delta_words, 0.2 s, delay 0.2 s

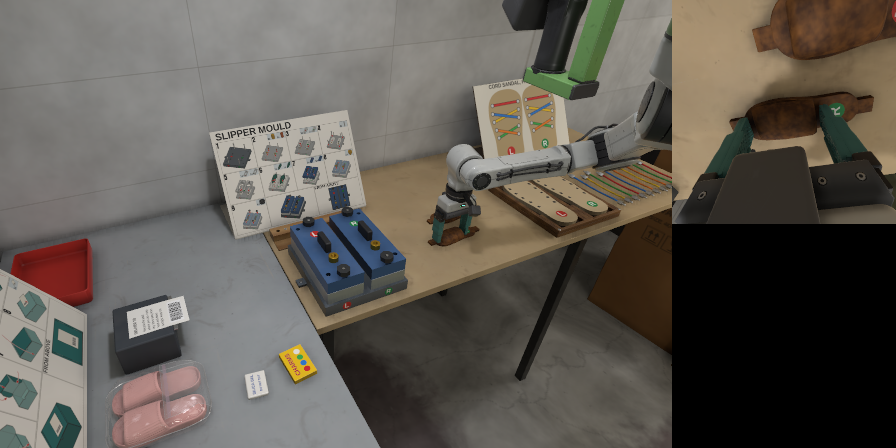R 332 726 973, 0 100 0, 91 0 42, 83. Base. Camera 717, 1 58 81, 100 -1 0

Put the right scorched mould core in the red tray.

R away 1 tipaway 0 close 22
